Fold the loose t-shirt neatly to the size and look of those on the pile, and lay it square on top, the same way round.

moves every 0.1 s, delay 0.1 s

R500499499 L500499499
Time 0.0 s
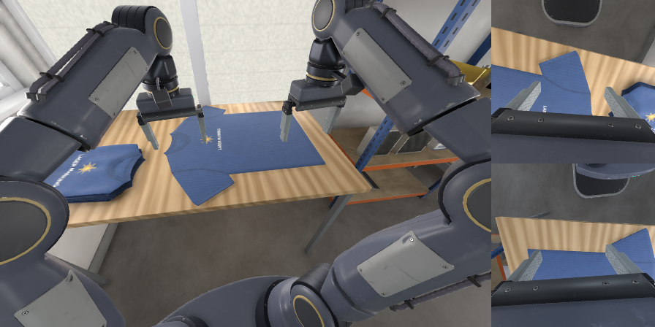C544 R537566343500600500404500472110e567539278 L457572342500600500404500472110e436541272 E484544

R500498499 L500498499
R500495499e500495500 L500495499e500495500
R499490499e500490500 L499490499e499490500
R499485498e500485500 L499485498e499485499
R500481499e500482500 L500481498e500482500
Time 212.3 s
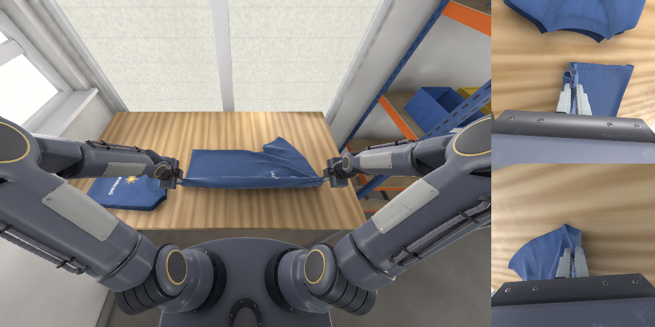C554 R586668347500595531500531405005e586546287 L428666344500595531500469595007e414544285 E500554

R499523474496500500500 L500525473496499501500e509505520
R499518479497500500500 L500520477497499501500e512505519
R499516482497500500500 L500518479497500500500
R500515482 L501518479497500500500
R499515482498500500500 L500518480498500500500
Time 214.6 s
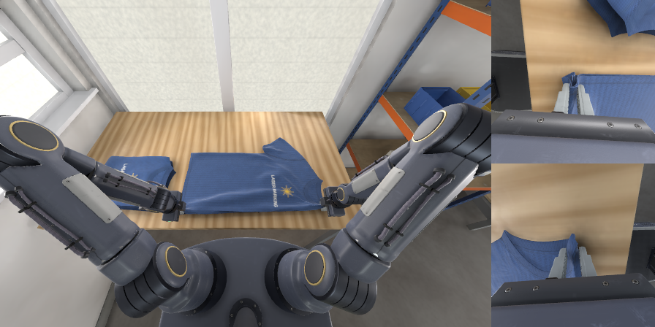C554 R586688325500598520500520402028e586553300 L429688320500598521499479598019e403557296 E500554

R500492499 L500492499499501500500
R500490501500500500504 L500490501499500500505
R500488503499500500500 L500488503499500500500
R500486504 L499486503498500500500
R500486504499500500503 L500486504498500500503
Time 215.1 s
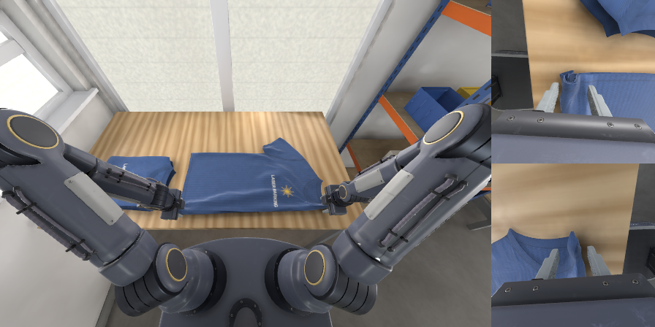C554 R586684326500598520500520402049e586550295 L429683320500598519500481598049e410551294 E500554

R501488505498500500500 L499487510
R500489508498500500500 L499488513499500500500e499495491
R499489510498500500500 L500490512498500500500
R498488515498500500503 L501490517497500500500
R498487524497500500500 L500490527496500500500
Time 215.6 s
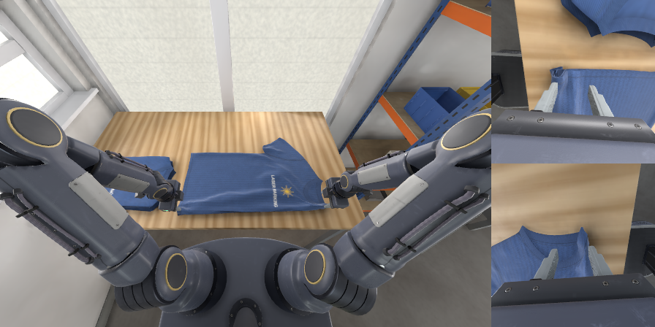C554 R586678330500599516500516401052e586547290 L428677326500599516500484599052e417546291 E500554

R496488531496500501500 L500490535496500500504
R495491535496500501500 L501492539496500500500
R496494536496500500500 L501494540497500500500
R496497535496500500500 L501498539497500500500
R495501536496500500500 L500501540496500500500
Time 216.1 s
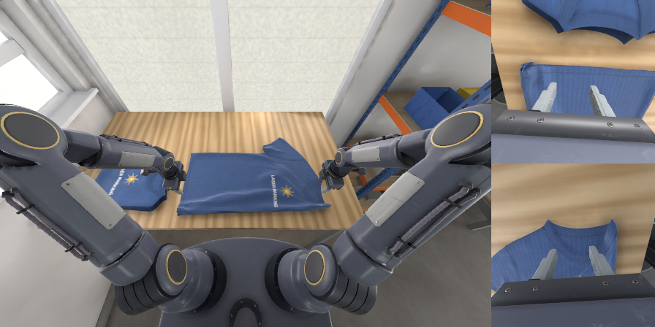C554 R584672346499600509500509400055e586550295 L429673344500600509500491600056e412551296 E500554

R495505536496500500500e493519530 L500505541496500500500
R496509536496500500500 L500508540496500500500
R496512532496500500500 L500511537497500500500
R497514527 L500513531498500500500
R498517519499500500500 L500516523499500500500
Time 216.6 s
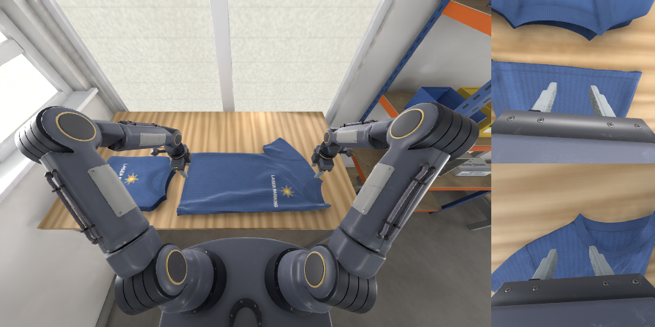C555 R582676365499600501500501400055e583560310 L429676366500600501500499600056e412563310 E500554

R500519513 L500519516
R500521508 L500522509500500500500
R500519504 L499521505
R500515501 L499516502
R501509500 L500509500
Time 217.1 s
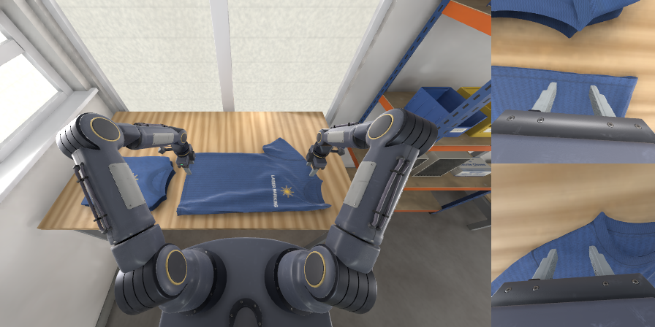C555 R581686372499600499500499400055e582570319 L429687374500600499500501600056e413574319 E500554

L500504499
R500500499 L500501499
hold
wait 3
L500498499
hold
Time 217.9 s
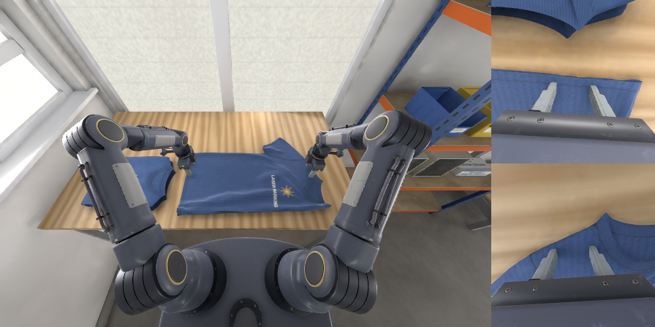C555 R581689373499600500500500400055e582572320 L429689375500600500500500600056e413576320 E500554

hold
hold
R500500499 L501500500
R500502500500499499500 L501501501
R500503501 L500503501
R500503501 L500503500
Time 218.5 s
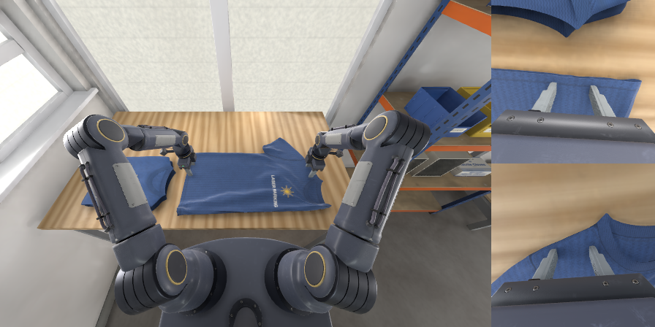C555 R581690373500600500501500400055e582572320 L429690375500600500500500600056e413576321 E500554

R501503500501500500496 L500503500501499500494
R500503499 L500503500
R500504499 L500503499
hold
R500503499
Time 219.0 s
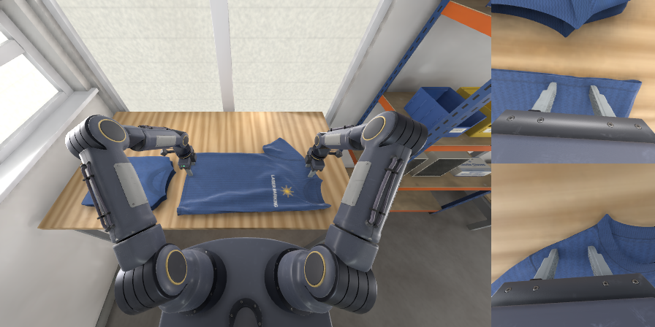C554 R581690374500600500501500400051e582573321 L429690376500600500499500600052e413577322 E500554

hold
R500503499500500500495 L500503499500500500495
R500502499
L500502499
hold
R500503499500500499494 L500503499500500500494
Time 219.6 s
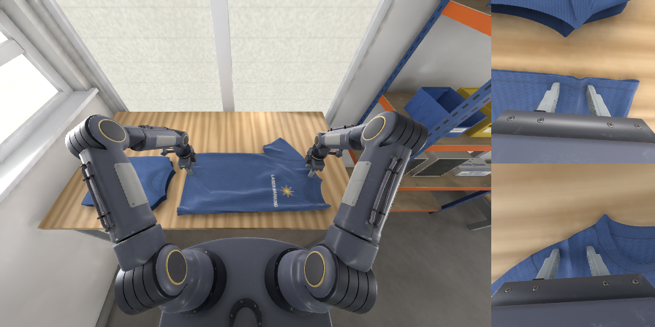C554 R581690373500600500501500400047e582573321 L429690376500600500499500600046e413577322 E500554

hold
R500502499500500500500
hold
R500502499500500500495 L500502498500500500495
hold
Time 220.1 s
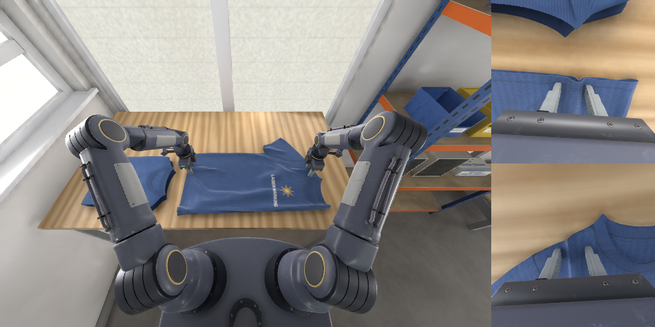C554 R581690374500600500501500400041e582573321 L429690376500600500499500600041e413577322 E500554

R500503498 L500503499
hold
R500502498500500500494 L500503499500500500494
hold
R500503499
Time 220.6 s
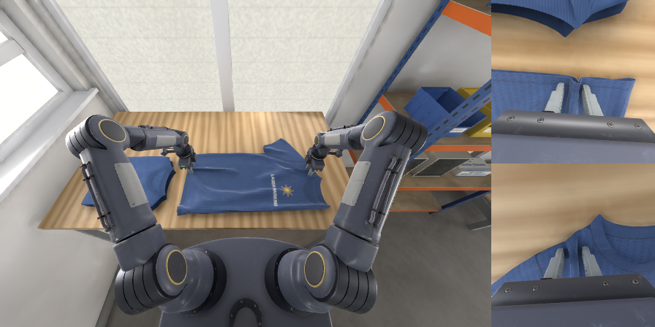C554 R581690373500600500501500400031e582573321 L429690376500600500499500600031e413577322 E500554

hold
R500503499500500500495 L500503498500500500495
hold
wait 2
R500502498500500500494 L500502498500500500494
hold
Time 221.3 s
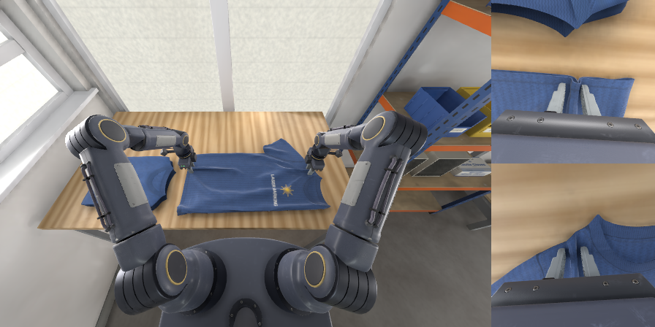C554 R581690374500600500501500400026e582573321 L429690376500600500499500600026e413577322 E500554

R500503499 L500503499
hold
R500503499500500500494 L500503499500500500495
hold
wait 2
R500502498500500500495 L500503498499500500494
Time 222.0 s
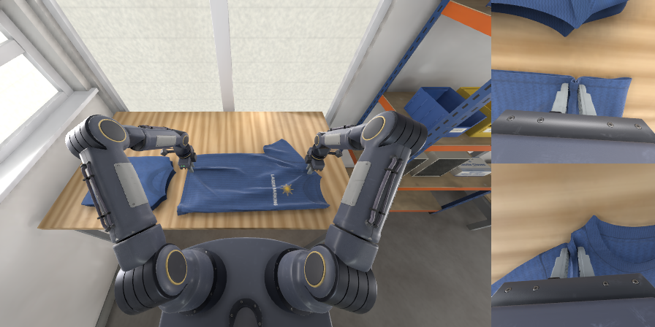C554 R581690374500600500501500400016e582573321 L429690376500600501499499600017e413577322 E500554

hold
R500503499
hold
R500503498500500500494 L500503498500500500494
R500503498500500500494 L500503498500500500494
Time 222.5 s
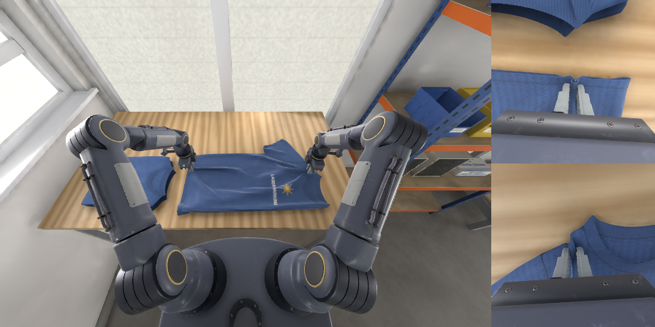C554 R581690374500600500501500400006e582573321 L429690376500600500499500600007e413577322 E500554

R500503498
hold
hold
R500503498500500500490 L499503498500500500490
hold
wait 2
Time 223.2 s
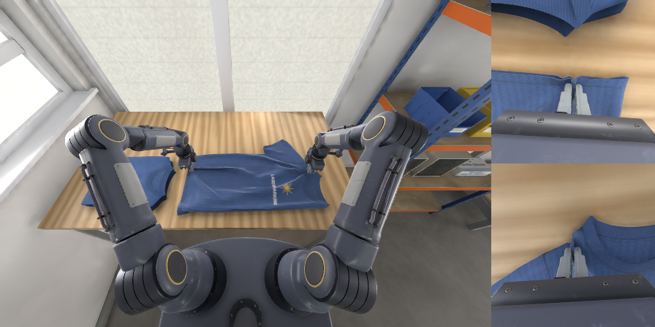C554 R581690374500600501501501400004e582573321 L429690376500600500499500600005e413577321 E500554

hold
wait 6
R500500498499501500500 L499501498499501501500
R501497498 L499498498
R501492498 L499493498
R501488499 L500488498
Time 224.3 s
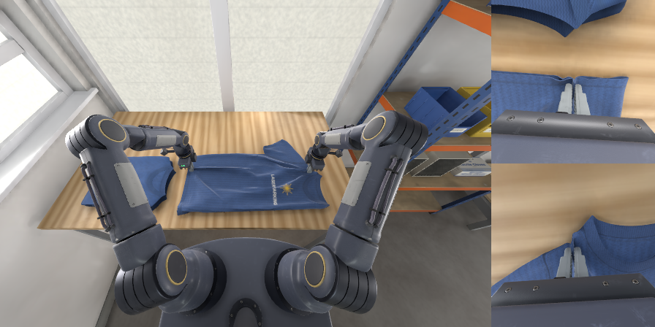C555 R581690373500600500500500400004e582572321 L429690375500600500500500600004e413576321 E500554

R500483499 L500483499
R500481499 L500481499
R500477500 L500477499
R501475501 L499474499
R501471501 L499470500
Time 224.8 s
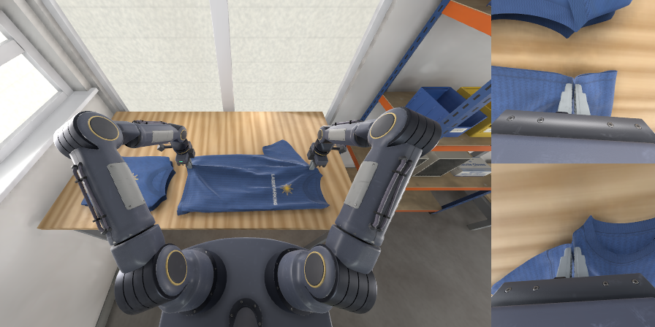C555 R581681373500600500500500400004e582567317 L429681375499600500500500600004e413571317 E500554

R501468501 L499468500501500500500
R501465501501500500500 L500465500
R501465501502500500500 L500465500502500500500
R500464502502500500500 L500464502503499500500
R500463503503500500500 L499463502503500500500
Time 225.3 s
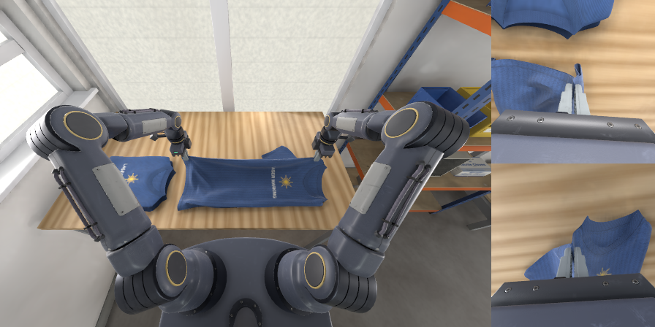C555 R582664374500600501500501400004e582559310 L429664375499600502500498600004e413562310 E500554

R500463503504500500500 L499463502503500500500
R501464502504500500500 L500463502503500500500
R501464502503500500500 L500463502503500500500
R500464503503500500500 L500463502504500500500
R500464504504500500500 L500463502504500500500
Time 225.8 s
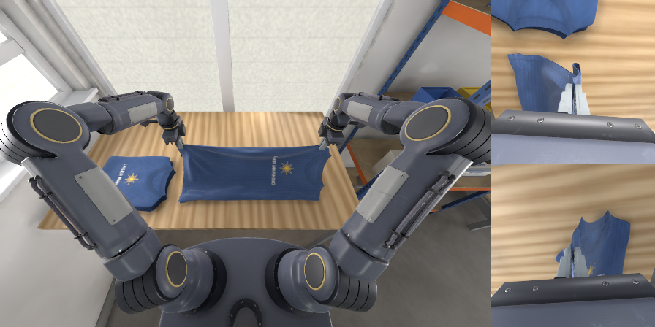C554 R582644376500600507500507400004e581551301 L428644377499600507500493600004e414554302 E500554

R500463504504500500500 L500463502504500500500
R501463503504500500500 L500464503504500500500
R501464504504500500500 L499464504504500500500
R500463505503500500500 L499463503503500500500
R499464505503500500500 L500463503503500500500
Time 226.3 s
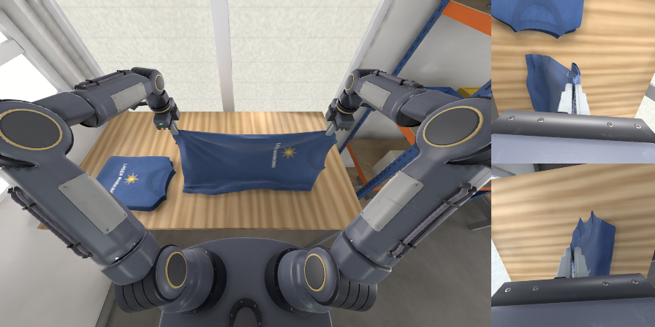C554 R582625379500599514500514401004e580547294 L428624379500599514500486599004e416549295 E500554

R500464505504500500500 L501464505503500500500
R501464505504500500500 L500464505504500500500
R500463506504500500500 L499463506504500500500
R500463507504500499500 L500462506504500500500
R500464507504500499500 L500464507504500500500
